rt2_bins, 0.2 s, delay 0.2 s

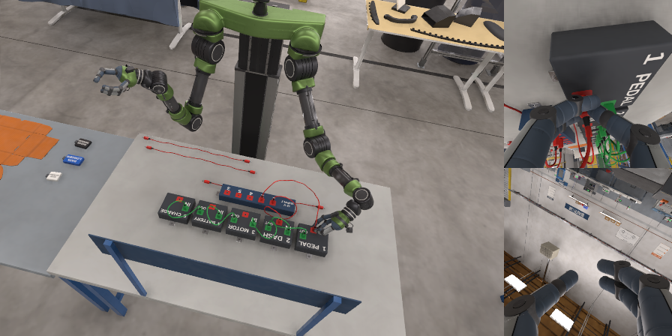R 545 -473 519, 92 -31 22, 38 80 -47, 23, tips 0 -21 145, 12 19 146, -12 20 147. L 663 446 70, 11 -61 -79, 97 -10 22, 0, tips 0 7 144, 12 5 140, -12 -14 147. Base. Camera 1325 208 1203, -63 -8 -78, -22 97 8

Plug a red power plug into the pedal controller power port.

0 135 136 117 119 141 130 209 128 128 128 128 128 128 128 128 128 125 135 140 130 126 129 251 128 130 128 128 126 128 128 125 128 128 128 128
